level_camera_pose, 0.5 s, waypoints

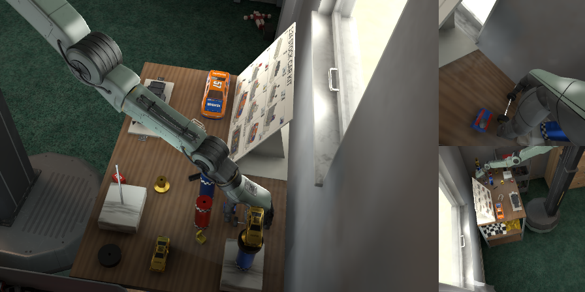R 169 1040 599, -3 98 -17, 99 0 -15, 58, tips 20 3 149, 19 109 150, 8 53 89, -13 49 79. Camera 1850, 7 77 63, 100 -9 0
R542760400497598483599500485058t500500500i500500500m500500500r500500500

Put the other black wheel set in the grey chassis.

R542762400497598483599500485060t500499500i500501500r500499500
